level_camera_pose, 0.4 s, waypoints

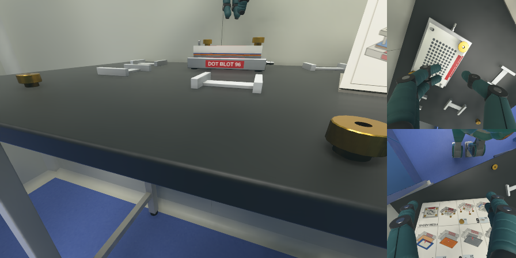R 289 -205 -15, 0 100 0, -77 0 64, 126, tips 0 -75 146, 12 74 147, -12 74 147. L 96 -77 462, 0 100 0, 13 0 -99, 38, tips 0 28 145, 12 -28 147, -12 -27 146. Base. Head 40 25. Camera 52, 0 42 91, 100 0 0
R572449246500600500423500564126t500500500i500500500m500500500 L524481365500600500513500401038t500500500i500500500m500500500 B500500500 E500500

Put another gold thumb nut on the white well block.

L523487329500600501557501418039m500499500
